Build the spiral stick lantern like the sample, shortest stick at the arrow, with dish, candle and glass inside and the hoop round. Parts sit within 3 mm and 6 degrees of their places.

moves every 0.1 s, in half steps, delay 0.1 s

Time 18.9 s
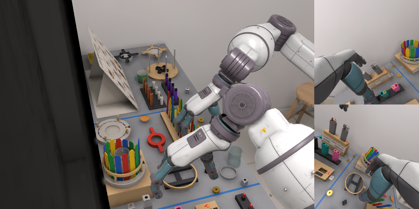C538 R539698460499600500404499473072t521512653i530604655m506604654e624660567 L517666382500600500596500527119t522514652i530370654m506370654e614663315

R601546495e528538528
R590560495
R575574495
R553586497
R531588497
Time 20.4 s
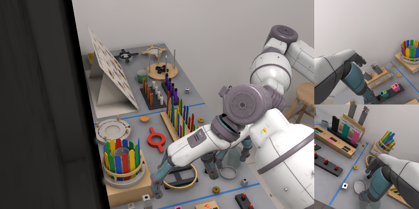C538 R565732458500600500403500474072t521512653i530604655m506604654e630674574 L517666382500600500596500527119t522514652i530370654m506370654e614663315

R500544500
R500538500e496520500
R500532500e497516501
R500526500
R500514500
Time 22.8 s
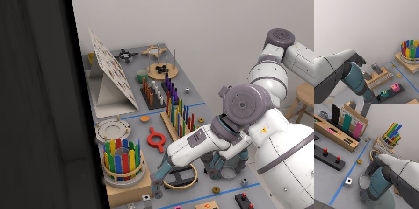C538 R565744458500600500404500474056t521519653i530595655m506594654e629677574 L517666382500600500596500527119t522514652i530370654m506370654e614663315

Rt500501500i500499500m500501500
Rt500506499i500497499m500500499
Rt501510499i500495499
Rt501510499i500494499m500497499
Rt501510499i500493499m500496500
R500498500
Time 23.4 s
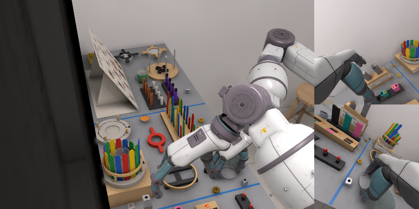C538 R565744458500600500404500474053t521520653i530594654m506593654e629677574 L517666382500600500596500527119t522514652i530370654m506370654e614663315

R500484500
R500468500
R500444500
R502424501
R503404499
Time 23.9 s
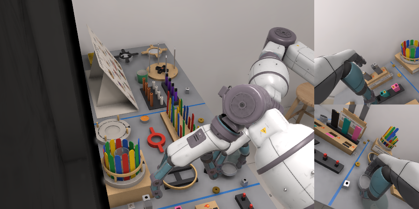C538 R565736458500600500403500474053t521520653i530594654m506593654e630676574 L517666382500600500596500527119t522514652i530370654m506370654e614663315

R501392498
R498384499e500468496
R492386503e498468493
R473398515500498500500e498476493
R447414526500496500500
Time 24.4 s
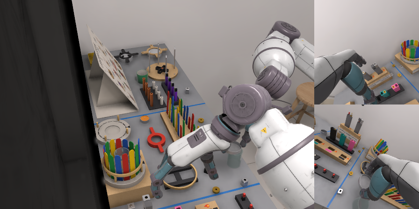C538 R563706459499600500404499473053t522520653i530594654m506593654e631667573 L517666382500600500596500527119t522514652i530370654m506370654e614663315

R422450540501494498500
R404482546500492500500
R396506552500492500500
R395512553500494500500
R396514552499494502500
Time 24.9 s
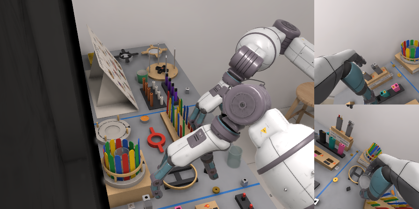C538 R539700471501600500405501468053t522520653i530594654m506593654e630666572 L517666382500600500596500527119t522514652i530370654m506370654e614663315

R396516552499494502500
R396516552501494503500e477502487
R396516552501494503500e472500483
R396516552501494503500e469498479
R397514550499492502500
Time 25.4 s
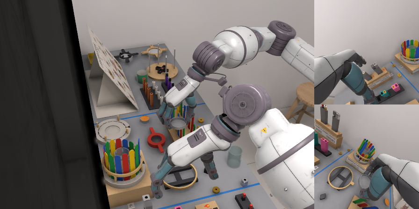C538 R516703483501600500407501463053t522520653i530594654m506593654e625666569 L517666382500600500596500527119t522514652i530370654m506370654e614663315

R397516550499492502500
R394516551499494502500
R394516551501494503500
R394516551501494503500
R395516549501494503500
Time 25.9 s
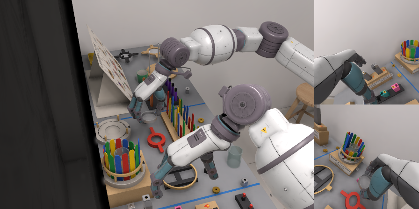C538 R487707498501600500410501456053t522520653i530594654m506593654e612663558 L517666382500600500596500527119t522514652i530370654m506370654e614663315

R397516550499494502500
R397518550499494502500e432514432
R397524550501494503500e427522422
R403544546501494503500e426532415
R416564540501494503500e430546417
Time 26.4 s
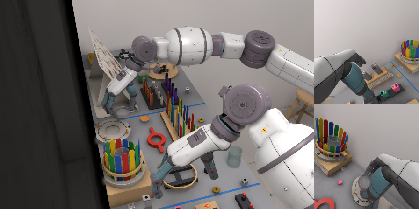C538 R461713511501600499413500451053t522520653i530594654m506593654e594667540 L517666382500600500596500527119t522514652i530370654m506370654e614663315

R442586527
R466594515t499509499
R486584508
R497562503
R501534498
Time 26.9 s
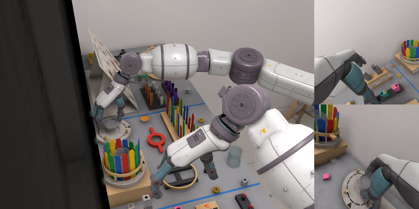C538 R453733515500600500414500450053t521520653i530594654m506593655e586678531 L517666383500600500596500527119t522514652i530370654m506370654e614663315

hold
hold
hold
R502504505
R505510509
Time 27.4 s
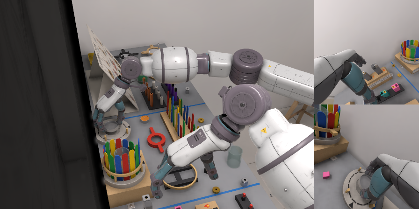C538 R453734515500600500414500450053t520520653i530594654m506593655e586679532 L517666382500600500596500527119t522514652i530370654m506370654e614663315

R506518507
R503520503t501509499m501496499
R500518500
R498512499
hold
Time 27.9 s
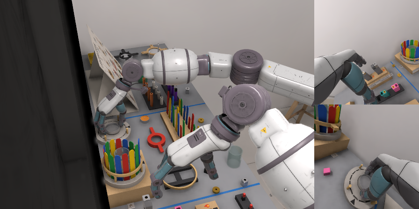C538 R454739516500600500413500450053t521520653i530594654m506593654e587680533 L517666382500600500596500527119t522514652i530370654m506370654e614663315

hold
hold
R500502500
R500504500
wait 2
Rt501505500i500497500m500498500
Rt501500500i500499500m500499500
Rt500499500i500501500m500501500
Rt500499500
Rt500499500i500501500m500502500
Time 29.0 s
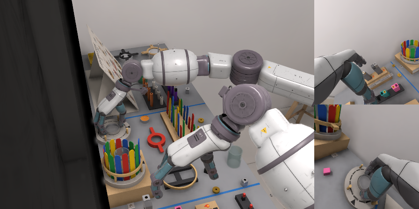C538 R454739516500600500414500450055t521519653i530595654m506594655e587680533 L517666382500600500596500527119t522514652i530370654m506370654e614663315

Rt500498500i500501500
Rt500494500i500505500m500506500
Rt500490500i500510500m500512500
Rt501489500i500508500m500513500
Rt501489500i500504500m500511500
Rt501489500
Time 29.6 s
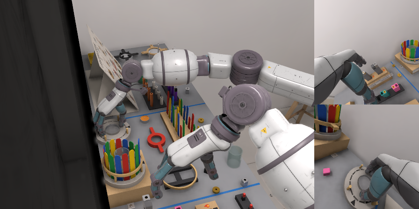C538 R453739515500600500414500450069t521516653i530604655m506606654e587680533 L517666382500600500596500527119t522514652i530370654m506370654e614663315

R503504503t501488500
R501498503t500496500m499500500
R502488501t500504500m499498500
R500474500t500506500m499496500
R500462500m500496500
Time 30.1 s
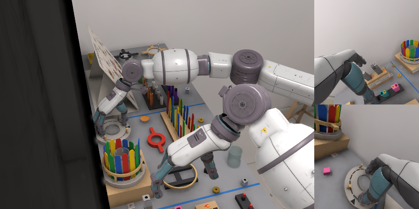C538 R454737516500600500413500450079t522508653i530604655m505609654e587679534 L517666383500600500596500527119t522514652i530370654m506370654e614663315

R500456500t500503500m500496500
R501456498
R500468500
hold
hold
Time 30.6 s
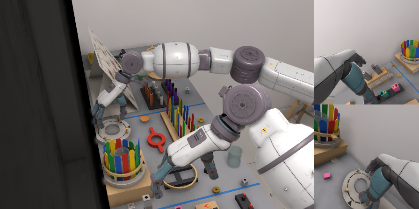C538 R454728516500600500413500450073t522512653i530604655m505604654e587676532 L517666382500600500596500527119t522514652i530370654m506370654e614663315

hold
R500500500
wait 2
R500498500
R500498500
hold
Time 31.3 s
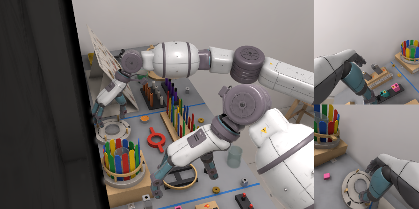C538 R454728516500600500413500450073t522512653i530604655m505604654e587675532 L517666382500600500596500527119t522514652i530370654m506370654e614663315

hold
Ri499500500
Rt500497501i499504501m500494498
Rt499490501i496512501m501474487
Rt500481500i494518500m502459466
Rt500479498i493516498m503460450
Rt500485498i495513497m504477459
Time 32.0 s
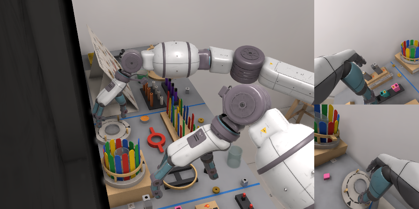C538 R454728516500600500413500450077t521497654i525621655m505569630e587675532 L517666382500600500596500527119t522514652i530370654m506370654e614663315

hold
Rm500497491
Rm500500493
R502500501500498500500t500506502i500498501
R509502506t500509502i500495502
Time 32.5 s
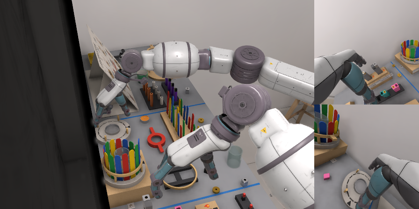C538 R454728516500600500414500450085t521487652i522630653m509554594e587675532 L517666382500600500596500527119t522514652i530370654m506370654e614663315

R517504511500496500500t500511501i500492502
R520504514500496500500t500511500i500490501
R522504515499494502500t500509499i500490500
R524506516499494502500t500509500i500492499
R527508519498494499500t500509500i500492499
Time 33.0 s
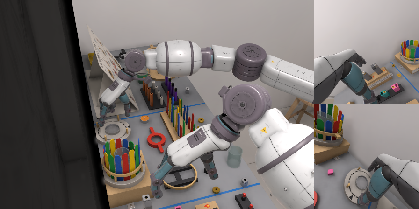C538 R458729519499600500416499446062t521503653i522615655m509555593e592676540 L517666382500600500596500527119t522514652i530370654m506370654e614663315

R530508522498492499500t500509498i499491500
R532508523498492499500t501510491i500490496
R535508525499492502500t502510485i501490490
R535508525499492502500t502510482i502490485
R535508525500492500500t501505490i502493487
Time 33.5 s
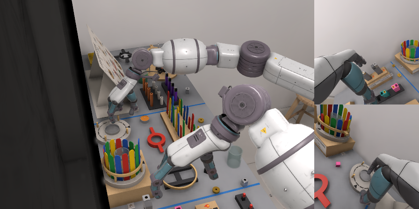C538 R466731524498600500419498441037t523519642i522599648m509555593e599677549 L517666382500600500596500527119t522514652i530370654m506370654e614663315

R535508525498492499500t501503494
R535510525498490499500t501502498i500501501
R535510527498492499500t501505498i500498502m500499498
R534510524498492499500t499499502i500500499m500499500
R532508523499492502500t500502501i501495497m500500499
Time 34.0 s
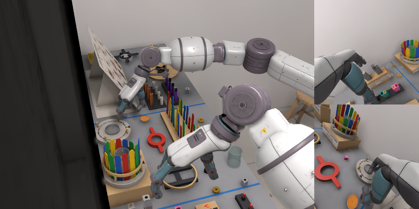C538 R475733530498600499424498435028t525526633i524593640m509554592e606679557 L517666382500600500596500527119t522514652i530370654m506370654e614663315

R532508523499492502500t500505500i501492496m500500496
R531506521500492500500t501510498i502490497
R527508519498494499500t500507498i501493498m500500496
R522510515498494499500t500494499i499506499m500500504
R516514513i499509500
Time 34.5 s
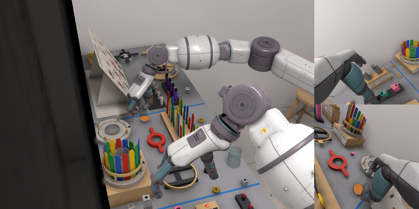C538 R483735536497600498428496431015t524533633i526583635m509554588e613681563 L517666382500600500596500527119t522514652i530370654m506370654e614663315

R512514507
R509514506500498500500
R509514506
R505508504500498500500
hold
